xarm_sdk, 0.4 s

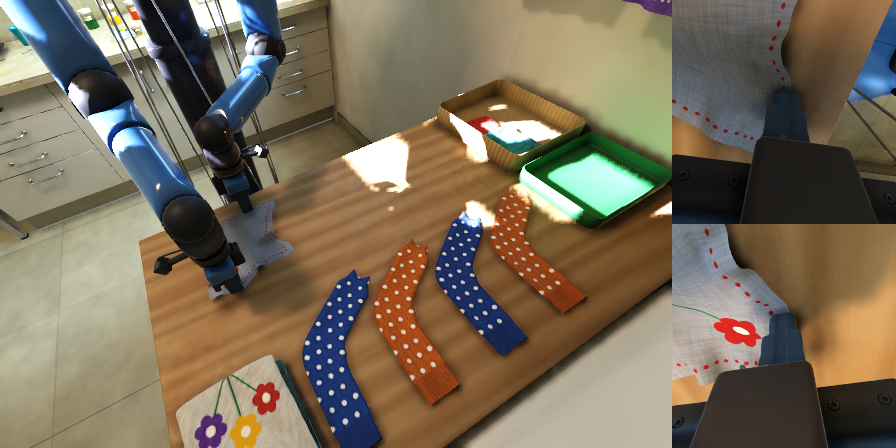R 568 -86 13, 0 0 -100, 100 5 0, 0. L 352 -3 13, 1 0 -100, -100 -5 -1, 0. Base. Camera 977 17 601, -60 21 -77, 43 90 -8
right.set_servo_cartesian([568.2, -86.2, 13.0, -180.0, 0.1, 93.0])
right.set_gripper_position(0)
left.set_servo_cartesian([352.0, -3.2, 13.1, -179.7, -0.2, -86.9])
left.set_gripper_position(0)
base.move(0.0, 0.0, 0.0)

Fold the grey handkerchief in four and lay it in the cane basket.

right.set_servo_cartesian([568.2, -87.1, 20.2, -180.0, 0.2, 93.0])
left.set_servo_cartesian([352.3, -1.7, 20.8, -180.0, -0.1, -86.9])
base.move(0.0, 0.1, 0.0)
